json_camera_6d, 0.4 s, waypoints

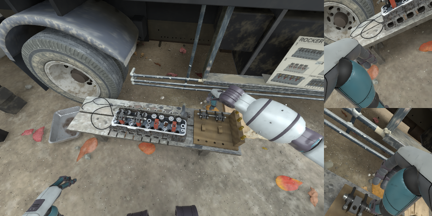R 325 -23 828, 1 57 82, 16 -81 56, 34, tips 21 31 153, 34 85 154, 9 86 154. L -431 411 561, 0 57 82, 10 82 -57, 119, tips 21 13 152, 30 -130 154, 6 -130 154. Base. Head -6 55. Camera 1188, 0 -57 -82
{"right": {"position": [0.325, -0.023, 0.828], "rotation": [-0.987, -0.128, 0.096, 0.160, -0.814, 0.559], "gripper": 0.034, "thumb": [0.021, 0.031, 0.153], "index": [0.034, 0.085, 0.154], "middle": [0.009, 0.086, 0.154]}, "left": {"position": [-0.431, 0.411, 0.561], "rotation": [0.995, -0.082, 0.056, 0.100, 0.818, -0.566], "gripper": 0.119, "thumb": [0.021, 0.013, 0.152], "index": [0.030, -0.130, 0.154], "middle": [0.006, -0.130, 0.154]}, "base": [0.000, 0.000, 0.000], "head": [-0.100, 0.965]}

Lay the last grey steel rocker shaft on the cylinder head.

{"right": {"position": [0.378, 0.026, 0.906], "rotation": [-0.987, -0.129, 0.096, 0.161, -0.815, 0.556], "gripper": 0.034, "thumb": [0.021, 0.031, 0.153], "index": [0.034, 0.085, 0.154], "middle": [0.009, 0.086, 0.154]}, "left": {"position": [-0.431, 0.411, 0.561], "rotation": [0.995, -0.082, 0.057, 0.100, 0.818, -0.567], "gripper": 0.119, "thumb": [0.021, 0.013, 0.152], "index": [0.030, -0.130, 0.154], "middle": [0.006, -0.130, 0.154]}, "base": [0.000, 0.000, 0.000], "head": [-0.100, 0.965]}
